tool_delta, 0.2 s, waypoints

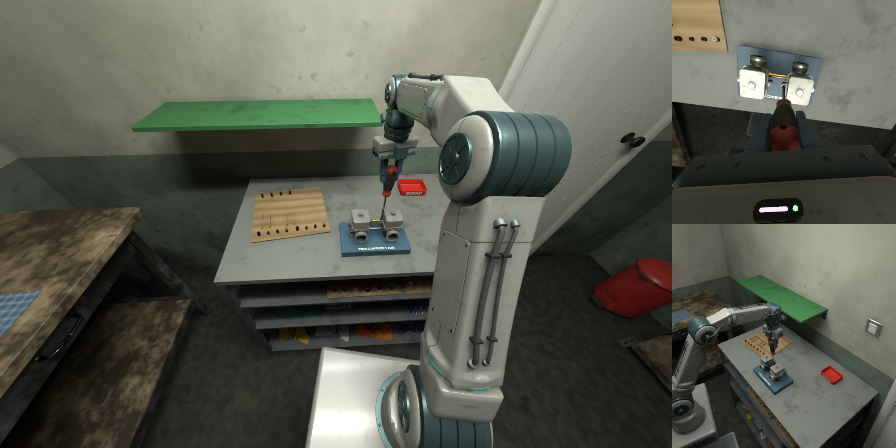R 159 384 565, 1 100 -6, 96 0 29, 31. Camera 672, 0 72 69, 100 0 0

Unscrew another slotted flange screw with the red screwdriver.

R500499501499500476491
